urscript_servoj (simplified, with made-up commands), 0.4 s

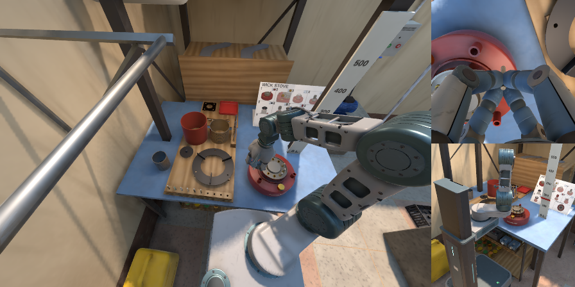R joints 53 -88 0 131 0 49 16, 382 25 180, 0 0 -100, 94 34 0, 3, tips 0 -11 157, 11 0 157, 0 11 158, -11 0 158. Torso joints 589. Base. Head 7 53. Camera 14 172 793, 60 7 -79, 12 -99 0
servoj([0.9280, -1.5404, -0.0080, 2.2949, -0.0061, 0.8550, 0.2733])
rq_move(251)
set_thumb([0.000, -0.011, 0.157])
set_index([0.011, 0.000, 0.157])
set_middle([0.000, 0.011, 0.158])
set_ring([-0.011, 0.000, 0.158])
set_torso([0.589])
set_base([0.000, 0.000, 0.0000])
set_head([0.1211, 0.9187])

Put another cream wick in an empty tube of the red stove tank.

servoj([1.0447, -1.2683, 0.0675, 2.1574, 0.0076, 0.9226, 0.0730])
rq_move(255)
set_thumb([0.000, -0.002, 0.153])
set_index([-0.001, 0.000, 0.151])
set_middle([0.000, -0.002, 0.150])
set_ring([0.001, 0.000, 0.151])
